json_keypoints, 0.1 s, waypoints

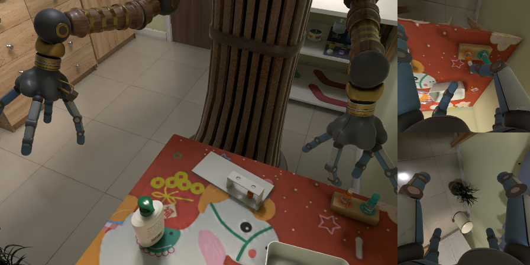R 707 -300 200, 50 -5 -87, 54 -76 35, 195, tips 0 -110 179, 110 0 179, 0 109 179, -110 0 179. L 385 469 134, 27 20 -94, -83 54 -12, 49, tips 0 34 178, 146 0 158, 0 -35 179, -146 0 157. Base. Camera 1004 375 762, -63 -36 -69, -50 87 0
{"right": {"points": [647.2, -293.7, 303.8, 648.2, -217.6, 161.7, 765.3, -381.6, 237.9], "thumb": [0.0, -109.7, 179.3], "index": [109.7, 0.0, 178.8], "middle": [0.2, 109.3, 178.5], "ring": [-109.7, 0.0, 178.8]}, "left": {"points": [353.3, 444.8, 247.7, 356.5, 487.3, 130.3, 414.2, 449.7, 138.7], "thumb": [0.0, 34.4, 178.5], "index": [145.8, 0.0, 157.6], "middle": [0.1, -34.6, 178.8], "ring": [-145.7, -0.1, 157.3]}, "base": [0.0, 0.0, 0.000]}

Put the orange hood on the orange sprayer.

{"right": {"points": [647.0, -294.0, 302.9, 649.7, -216.3, 161.7, 764.9, -382.0, 237.1], "index": [110.4, 0.0, 179.3], "middle": [0.2, 109.2, 178.8], "ring": [-110.4, 0.0, 179.3]}, "left": {"points": [356.8, 410.6, 246.0, 360.8, 452.8, 128.5, 418.6, 415.4, 137.6], "thumb": [0.0, 34.5, 178.5], "index": [146.2, 0.0, 157.2], "middle": [-0.4, -34.4, 179.0], "ring": [-145.0, -0.1, 157.4]}, "base": [0.0, -0.1, 0.000]}
